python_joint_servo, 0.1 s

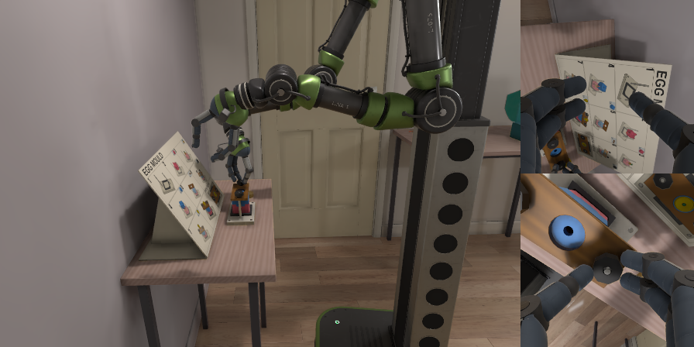R joints -12 20 61 31 -107 51, 511 -73 919, 0 0 -100, 80 -60 0, 24, tips 0 -21 146, 12 21 147, -12 19 147. L joints 9 -20 127 15 -35 163, 508 269 1128, 55 4 -83, 83 -3 55, 39, tips 0 29 146, 12 -27 147, -12 -27 147. Torso joints 833. Camera 243 1057 1362, 16 -92 -35, -99 -16 -4
right.servo_j([-0.211, 0.348, 1.062, 0.534, -1.864, 0.889])
right.gripper.move(0.024)
right.move_thumb(0.000, -0.021, 0.146)
right.move_index(0.012, 0.021, 0.147)
right.move_middle(-0.012, 0.019, 0.147)
left.servo_j([0.164, -0.345, 2.221, 0.255, -0.609, 2.839])
left.gripper.move(0.039)
left.move_thumb(0.000, 0.029, 0.146)
left.move_index(0.012, -0.027, 0.147)
left.move_middle(-0.012, -0.027, 0.147)
torso.move(0.833)

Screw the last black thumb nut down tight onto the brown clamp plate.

right.servo_j([-0.210, 0.352, 1.055, 0.535, -1.857, 0.906])
right.gripper.move(0.020)
right.move_thumb(0.000, -0.018, 0.145)
right.move_index(0.012, 0.019, 0.146)
right.move_middle(-0.012, 0.017, 0.146)
left.move_index(0.012, -0.028, 0.147)
left.move_middle(-0.012, -0.028, 0.147)
